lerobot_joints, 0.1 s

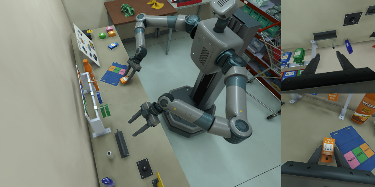R joints 77 48 -95 121 39 -66 -109, 646 -186 38, 58 15 -80, 24 -97 -1, 49. L joints 93 57 -88 108 55 -66 59, 755 340 227, 71 0 -71, -1 100 0, 72. Torso joints 605. Base. Camera 839 711 1093, -19 -55 -81, -94 34 0
{"right_j1.pos": 76.7, "right_j2.pos": 47.9, "right_j3.pos": -95.4, "right_j4.pos": 120.7, "right_j5.pos": 39.3, "right_j6.pos": -65.6, "right_j7.pos": -108.9, "right_grip.pos": 39, "left_j1.pos": 92.5, "left_j2.pos": 56.8, "left_j3.pos": -88.3, "left_j4.pos": 107.8, "left_j5.pos": 55.1, "left_j6.pos": -66.3, "left_j7.pos": 58.5, "left_grip.pos": 57, "t1.pos": 604.7, "forward.pos": 0.0, "left.pos": 0.0, "turn_left.pos": 0.0}

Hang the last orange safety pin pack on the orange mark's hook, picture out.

{"right_j1.pos": 77.3, "right_j2.pos": 47.8, "right_j3.pos": -91.2, "right_j4.pos": 122.8, "right_j5.pos": 41.5, "right_j6.pos": -69.9, "right_j7.pos": -98.9, "right_grip.pos": 36, "left_j1.pos": 92.5, "left_j2.pos": 56.8, "left_j3.pos": -88.3, "left_j4.pos": 107.8, "left_j5.pos": 55.1, "left_j6.pos": -66.3, "left_j7.pos": 58.5, "left_grip.pos": 57, "t1.pos": 604.7, "forward.pos": 0.0, "left.pos": 0.1, "turn_left.pos": 0.0}
